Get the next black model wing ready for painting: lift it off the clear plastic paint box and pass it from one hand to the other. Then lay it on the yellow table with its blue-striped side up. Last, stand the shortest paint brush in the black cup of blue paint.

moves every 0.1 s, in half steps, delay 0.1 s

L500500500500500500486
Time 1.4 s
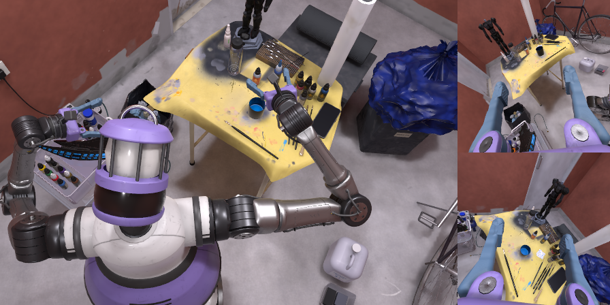C564 R542729427475538589595489531100e603758336 L425748398581536546547508412100e350799350

L503504506497500496500
L508508515495498493460
L514518530492496485460
L522526545489494477479
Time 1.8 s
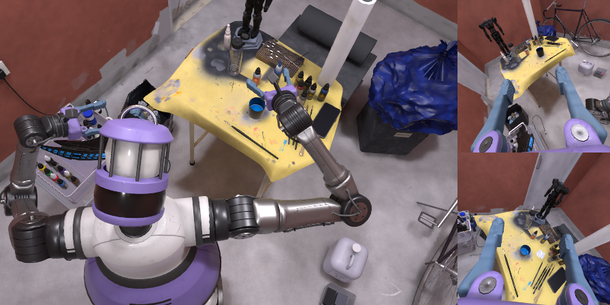C564 R542729427475538589595489531100e603758336 L427749401582534546548504412063e351800349

L520524540489494481500e510518483
L509510519e459482483
L500502502500500498500e425456482
Le419444483
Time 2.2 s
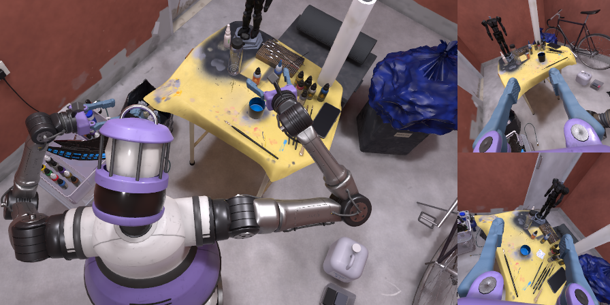C564 R542729427475538589595489531100e603758336 L430753407584528547550494414055e351803346

Le425438484
Le433436483
Le441434484
Le447432485
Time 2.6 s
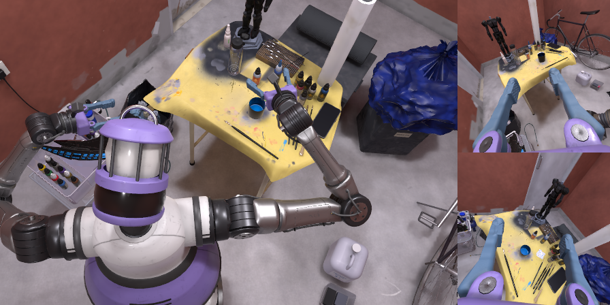C564 R542729427475538589595489531100e603758336 L430753407584527547550493414055e335789343

L500500500e454432488
Le460436487
Le466434488
Le473434492
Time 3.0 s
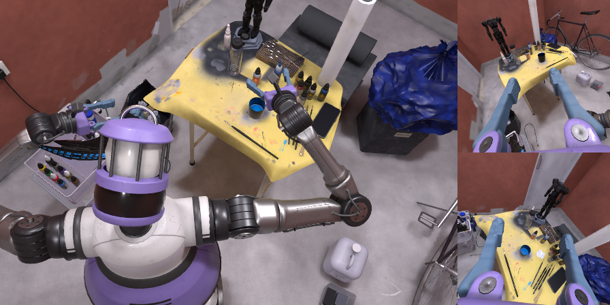C564 R542729427475538589595489531100e603758336 L430753407584527547550493414055e325775340

Le477440491
Le483448492
Le485448494
Le487450494
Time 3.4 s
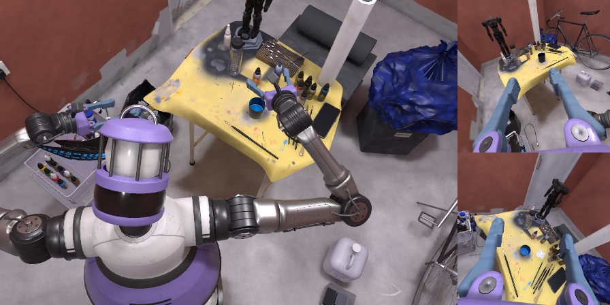C564 R542729427475538589595489531100e603758336 L430753407584527547550493414055e320762338

Le491450495
Le494450497
Le493454495
Le495456497
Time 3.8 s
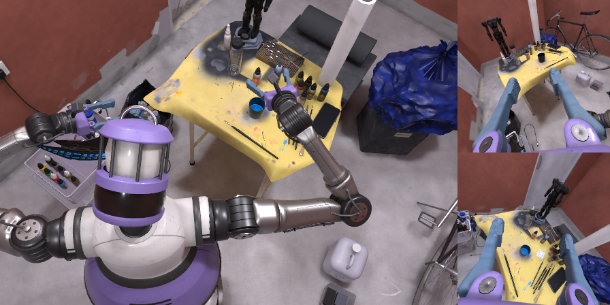C564 R542730427475538589595489531100e603758336 L430754407584527547550493414055e318750337

Re500502500 Le497456496
Le499458496
Le502456498
Le502462498
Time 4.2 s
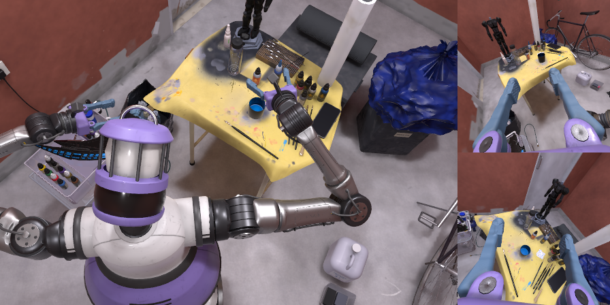C564 R542729427475538589595489531100e603758336 L430753407584527547550493414055e317741336

L503504506498500498490e505466503
L512520527492496487500
L521536550487490476500
L524548559484488472500
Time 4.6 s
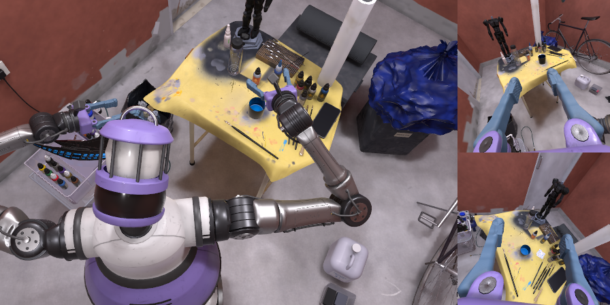C564 R542729427475538589595489531100e603758337 L432756411585523547551486415045e318735338

L522550558486488470500
L520554556486486470500
L516558556486484470500
L514560555486482472500
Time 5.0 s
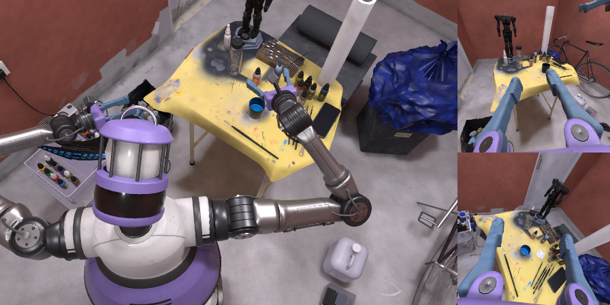C564 R542729427475538589595489531100e603758337 L437767424584510554554465423045e324741351

L511564551486482472500
L508566547486480472500
L508566545486480472500
L506568542486480472500e538558527
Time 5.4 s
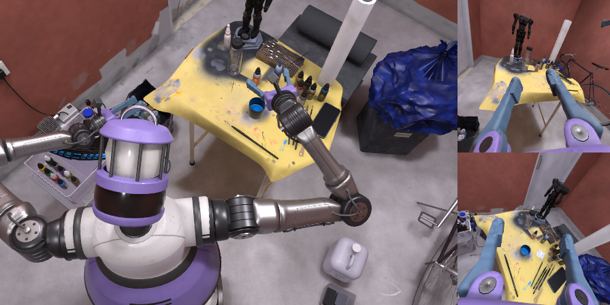C564 R542729427475538589595489531100e603758337 L439782435577499564554446435045e331754359

L501570538486478474500
L499568534488476473500
L496568531488476473500
L492566527489476475500
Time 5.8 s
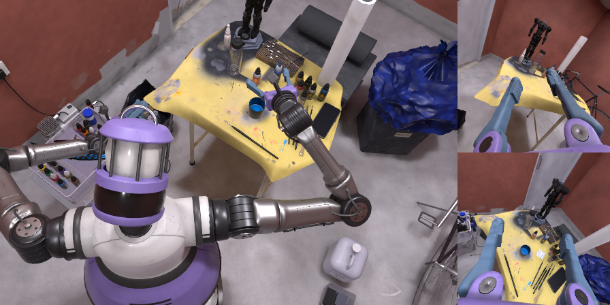C564 R542729427475538589595489531100e603758336 L440797443564491576550429450045e340767364

L489566524489474477500
L487564522491474477500
L484566518491474477500
L482564515491474477500
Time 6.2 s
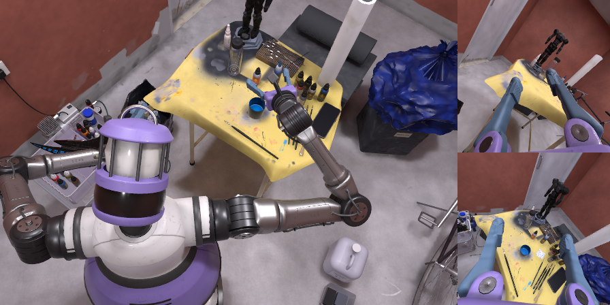C564 R542729427475538589595489531100e603758336 L437811448547488587544417465045e348781364

L480562513491472477500
L477558509493472479500
L475558505493472481500
L472558504493470481500
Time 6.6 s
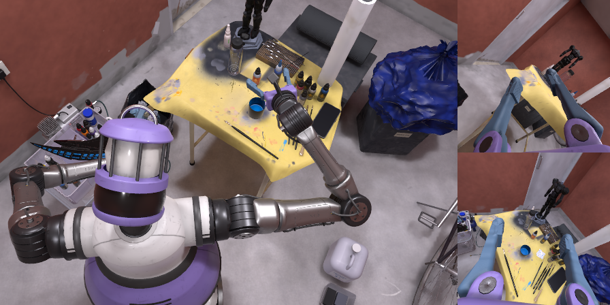C564 R542729427475538589595489531100e603758336 L433824451526487596535409478045e357793361

L470556500493470481500e541538488
L467554496494470483500
L465552495496468482500
L467550492496468482500
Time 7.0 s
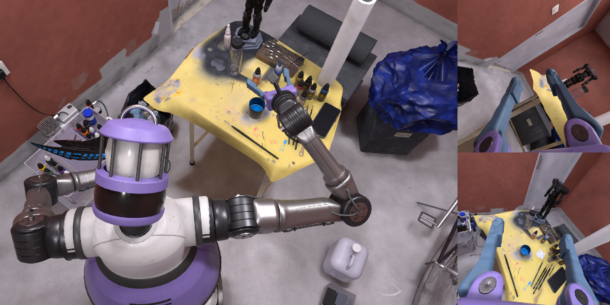C564 R542729427475538589595489531100e603758336 L426836451502489599526404489045e365802358

L466548488496468484500
L464546485498468486500
L463544481498468486500
L463540477498466486500
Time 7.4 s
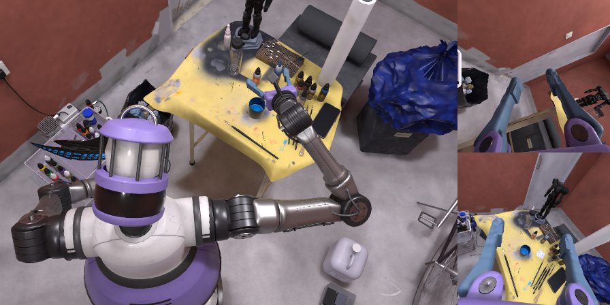C564 R542729427475538589595489531100e603758336 L418847448477493597516401496045e375809354

L464538475498466488500
L464536471498466488500
L465532468499466490500
L467528466501464492500
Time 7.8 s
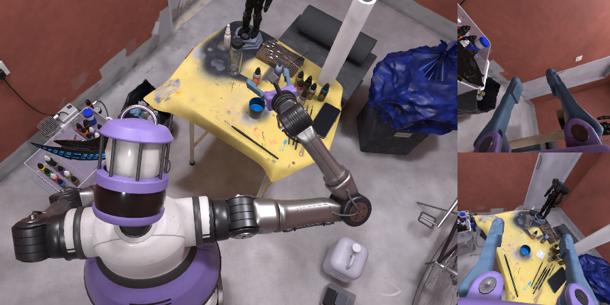C564 R542729427475538589595489531100e603758336 L409855442453497588507400500045e383813350

L469526462501464492500
L470524458501466494500
L475520461501468496500
L482514470499474496500e529496506
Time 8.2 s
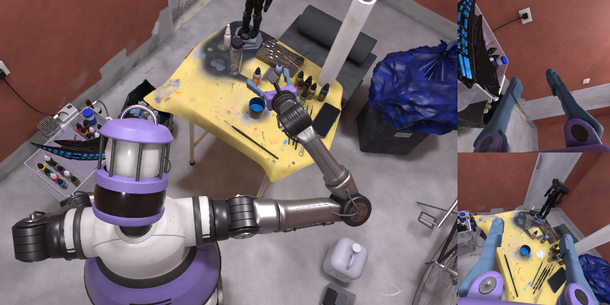C564 R542729427475538589595489531100e603758336 L403861434432499573502400500045e392816348

L489508481500484498500e515494508
L495502491e507498505
Le502500502
L500500500
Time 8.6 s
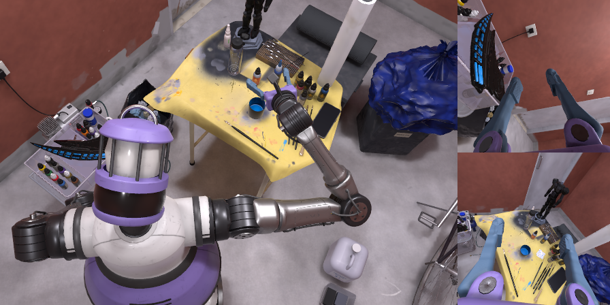C564 R542729427475538589595489531100e603758336 L401862430425500566500400500045e396815348

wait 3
R500504500 L500504502
R500514500e500512500 L500514502e502514502
R500526500e502524500 L500526500e498530500
R500536500e500538500 L500538500e500538500
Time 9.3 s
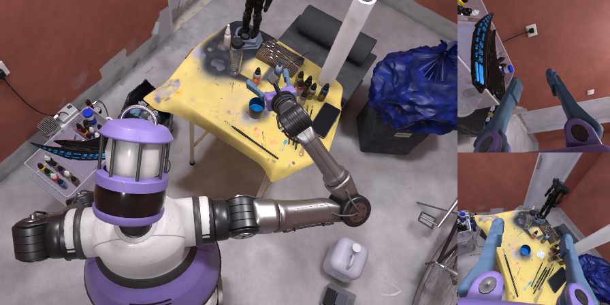C564 R542731427475538589595489531100e603760336 L401864430425500566500400500045e397816349

R500546500e498548500 L500548500e510538501
R500548500e498550498 L502548500e510538501
R500544500e500542498 L500542500e504540499
R500538500e500538500 L500538500e500540500
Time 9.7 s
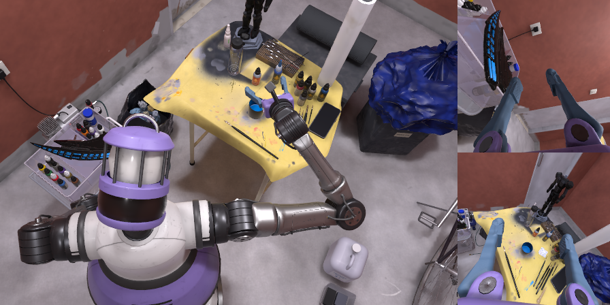C564 R542740427475538589595489531100e603769336 L401873430425500566501400500045e398824349

R500538500e500540500 L500540500e500540500
R500540500e500540500 L500540500e500540502
R500538500e500538500 L500538500e498540500
R500536500e500536500 L500536500e498540500
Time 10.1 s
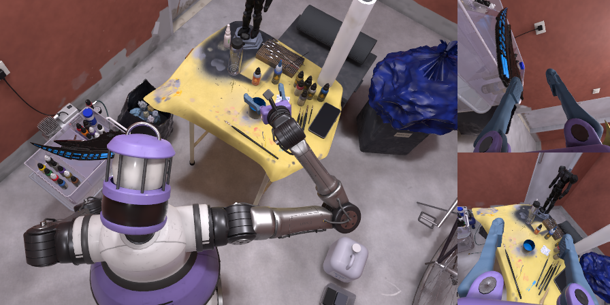C564 R542749427475538589595489531100e603778336 L401882430425500566500400500045e398833349

R500538500e500536500 L500538500e498538500
R500540500e500540500 L500540500e500540500
R500540500e500540500 L500538500500498500500e500540500
R500540500e500540500 L500540500e500542500
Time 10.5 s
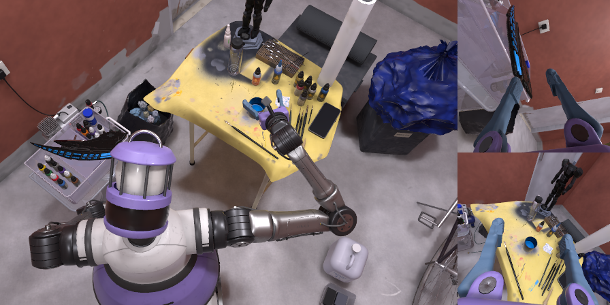C564 R542758427475538589595489531100e603787336 L401891430425500566500400500045e398842349

R500538500e500538500 L500538500e496542501
R500532500e502530502 L500532500e488542500
R500520500e502518502 L500520500e486532500
Le492514499
